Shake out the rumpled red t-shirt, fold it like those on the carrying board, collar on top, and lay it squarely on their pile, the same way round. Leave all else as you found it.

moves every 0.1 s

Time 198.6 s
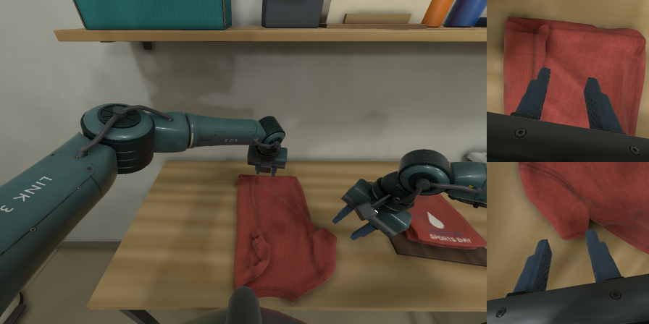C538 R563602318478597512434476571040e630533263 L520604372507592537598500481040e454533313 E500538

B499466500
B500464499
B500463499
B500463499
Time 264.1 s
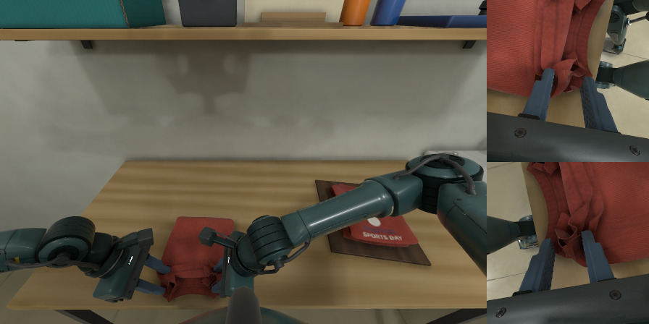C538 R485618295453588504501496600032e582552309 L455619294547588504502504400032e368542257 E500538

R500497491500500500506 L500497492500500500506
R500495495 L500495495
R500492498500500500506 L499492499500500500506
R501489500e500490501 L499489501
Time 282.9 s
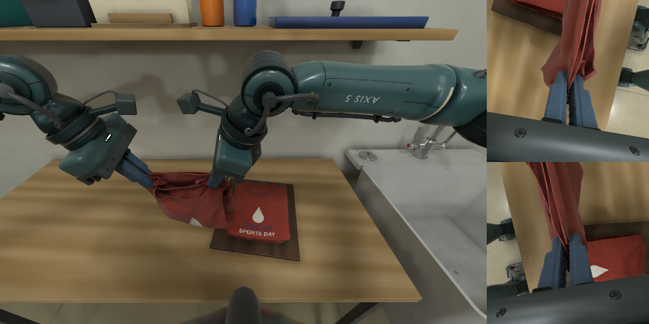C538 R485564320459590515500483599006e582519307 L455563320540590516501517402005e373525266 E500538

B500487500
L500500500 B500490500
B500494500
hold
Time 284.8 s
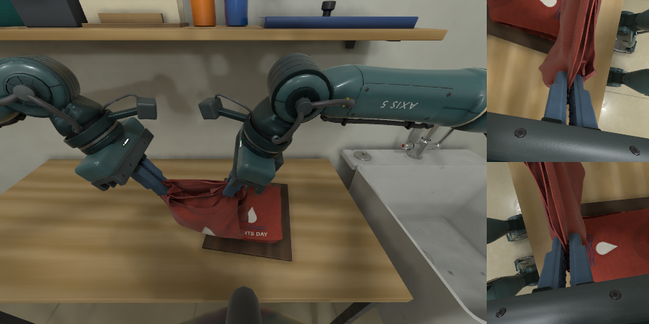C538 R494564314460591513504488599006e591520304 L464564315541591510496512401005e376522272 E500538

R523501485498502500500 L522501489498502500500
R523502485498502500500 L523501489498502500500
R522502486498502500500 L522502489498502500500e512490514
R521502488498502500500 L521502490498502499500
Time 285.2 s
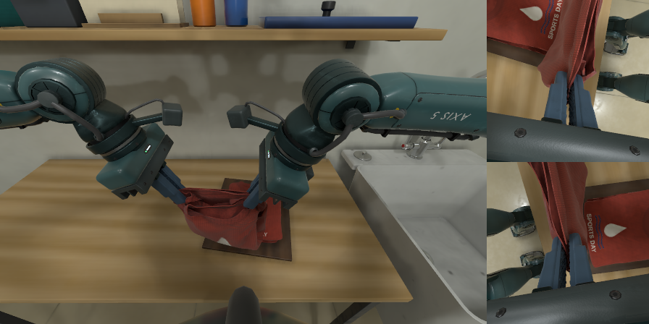C538 R504565307460591511507491599006e600522298 L474565310541591506494509401005e381518278 E500538

R520502489498502500500 L520502491498502499500
R518502490498502500500 L518502492498502500500
R514502493498502500500 L514502494498502500500
R511503495498501500500 L511502496498502500500
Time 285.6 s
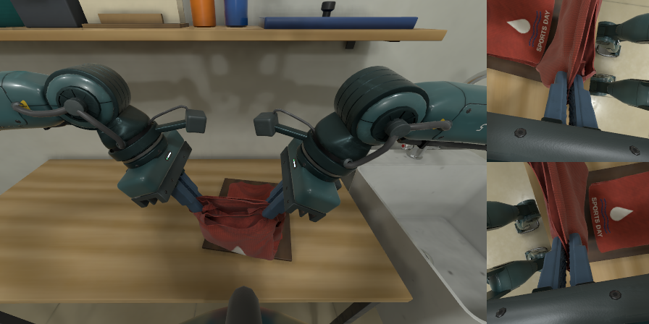C538 R511565303460591510509493599006e608523293 L481566306541591502491507401005e386516284 E500538

R509504497498501500500 L509504498
R508506499 L507506499
R506508500 L506508499
R505510500 L505510499
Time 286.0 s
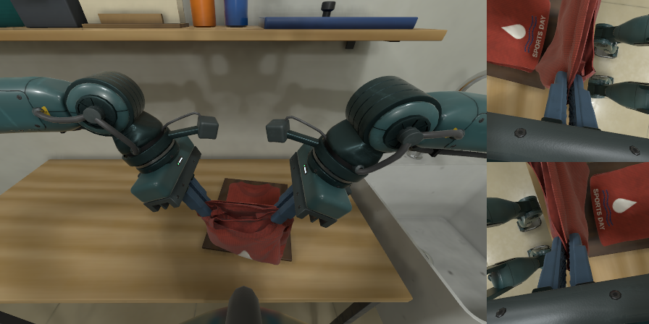C538 R515568302460591509510495599006e611526291 L485568305541591501490505401005e389516287 E500538

R505511499499500500500 L505511500499501500500
R505512499 L505512500
R504512500e504502496 L504512500
R504512500e504503496 L503511500e503500503
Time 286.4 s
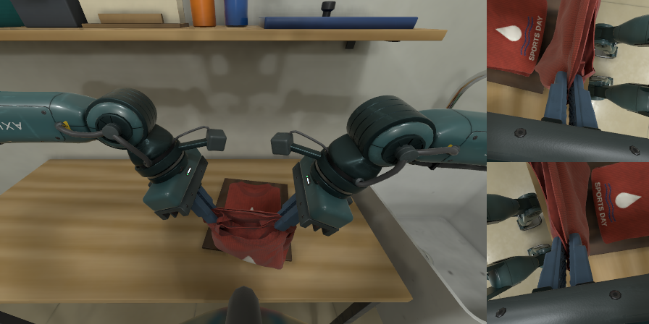C538 R517573302460591508510496599006e613528289 L487573305541591499489504401005e390518289 E500538

R504509500 L503510499
R504508500499500500500 L503507500499500500500
R503506502 L503505503
R502503506 L502504506
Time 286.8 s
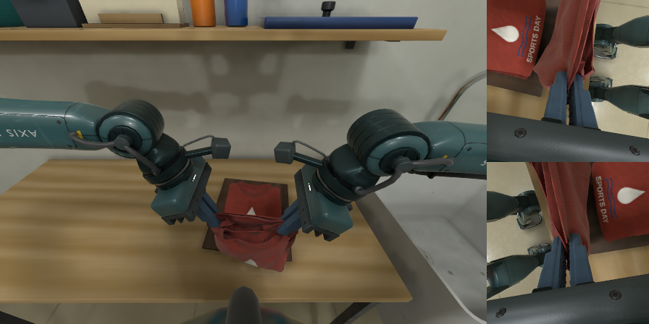C538 R518577302460591507510497599006e615530288 L488576306541591499489503401005e392518291 E500538

R502502511499500500500 L502503510499500500500
R502502515 L502501514
R502502518499500500500 L502501518499500500500
R502502520 L502501521
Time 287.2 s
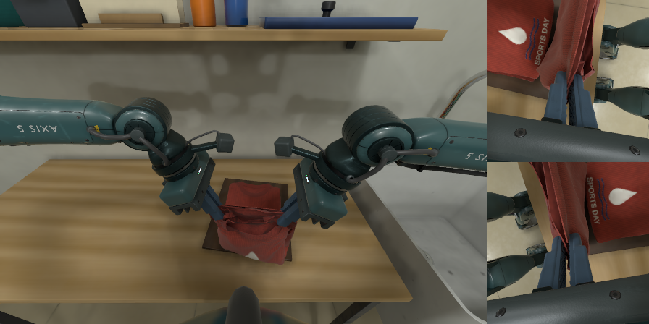C538 R519578308460591506510498599006e614531289 L489578311541591497490502401005e394520293 E500538

R502502522499500500500 L501501522499500500500
R501502523 L501502522
R501502522 L501503522
R502502521499501500500 L502503521499500500500
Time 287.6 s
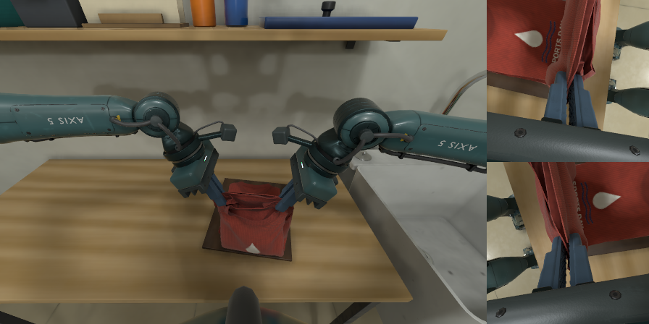C538 R520579318460591505510499600006e613533290 L490578321541591496490501401005e397522296 E500538

R502504520 L502504520
R502507520498500500500 L502506520498500501500
R502510521e494503506 L502509521
R503511523499500500500e495503505 L502511522498500500500
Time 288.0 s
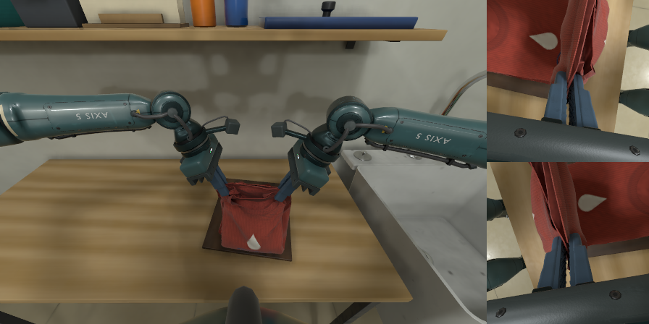C538 R521582327460591502510502599006e610534293 L491581330540591494490498401005e401524300 E500538

R502512522498500500500e494505506 L502513522e511506508
R502512522e494506506 L502513521498500500500
R502512520499501501500 L502511520
R502511516498501501500 L501510517498500500500
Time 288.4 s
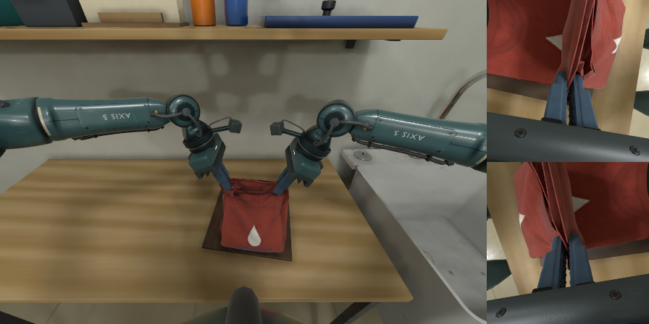C538 R522586336459591500510504599006e607536296 L492586339540591492490496401005e406527303 E500538

R501507512498500500500 L501507512498500500500
R501505508 L501505508
R500503503499500500500
hold
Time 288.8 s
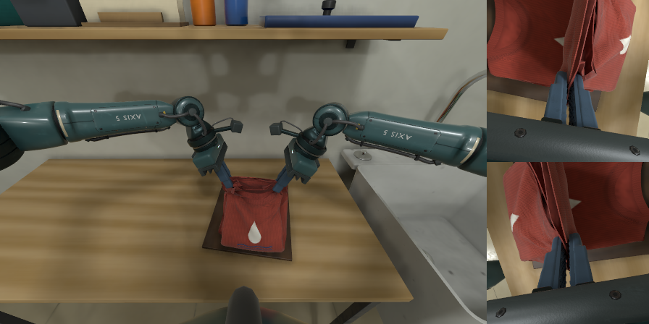C538 R522589339459591498510507599006e605538297 L492589343540591490490494401005e408529305 E500538

R500499500 L500500500499500500500
hold
L500500500
hold
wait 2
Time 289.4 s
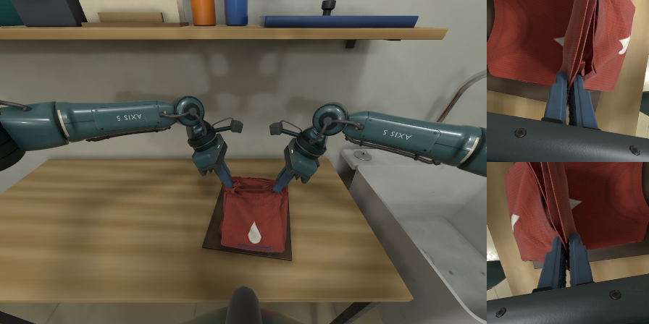C538 R522589339459591498510507599006e605538297 L492589343540591489490493401005e408529305 E500538

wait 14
R500502502499500500500 L500501502499500501500
R501503504 L500503504
R501506508498500500500 L500506507498500500500
R500508511498500500500 L500508511498500500500
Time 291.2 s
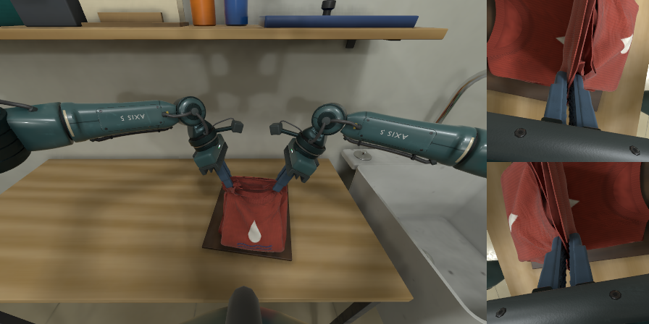C538 R522590341459591496510509599006e604539298 L492590344540591488490491401005e410530306 E500538

R500510513498500500500 L501509514498500500500
R501511515 L501511515498500500500
R501511516498501500500 L501511516
R501512517 L500512516498500501500
